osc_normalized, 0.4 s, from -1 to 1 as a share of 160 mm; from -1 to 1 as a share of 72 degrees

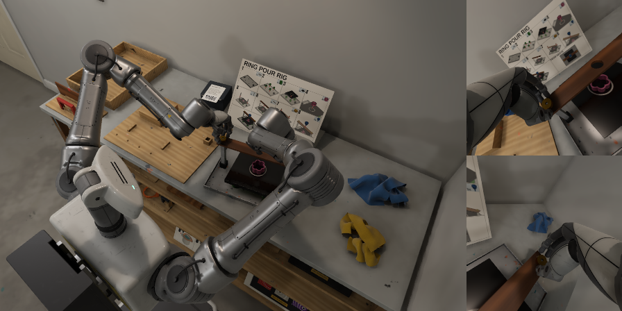R 666 -193 1042, 0 -1 -100, 55 -83 1, 27, tips 15 29 134, 26 73 135, 6 73 135, -11 43 65. L 583 96 1042, -1 -1 -100, -99 -12 1, 25, tips 15 -30 134, 26 -74 135, 7 -70 135, -10 -43 67. Base. Camera -76 -501 2002, 49 41 -77, 63 -77 0

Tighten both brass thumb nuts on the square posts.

[0.001, -0.010, -0.006, -0.001, 0.003, 0.659, 0.58, 0.008, 0.035, 0.007, 0.001, -0.023, 0.007, 0.006, -0.021, 0.006, 0.000, 0.000, 0.022, 0.005, -0.011, 0.000, -0.001, -0.002, 0.654, 0.62, 0.004, -0.021, 0.000, -0.006, 0.031, 0.000, 0.000, 0.026, 0.000, 0.000, 0.000, 0.024, 0.000, 0.000, 0.000]
